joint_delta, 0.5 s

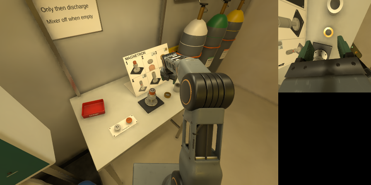R joints -2 27 84 -17 49 -137, 626 -24 170, 34 -21 -92, -53 -85 -1, 66. Torso joints 486. Base. Head 1 44. Camera 22 167 637, 71 1 -70, 1 -100 0

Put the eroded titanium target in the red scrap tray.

R357367737175336822490 B500500500
